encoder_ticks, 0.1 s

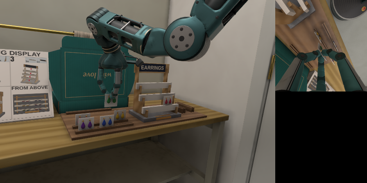R joints -35 28 80 -43 -102 -101, 502 205 120, 5 1 -100, -58 82 -3, 1, tips 0 -8 152, 9 5 153, -7 4 153. Torso joints 748. Base. Camera -99 390 254, 89 -42 -19, -42 -90 6
1646,2371,2960,1563,891,902,1,0,-8,152,9,5,153,-7,4,153,748,0,0,2048

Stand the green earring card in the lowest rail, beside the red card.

1680,2350,3022,1564,877,846,0,0,-4,150,2,1,149,-2,2,150,748,0,0,2048
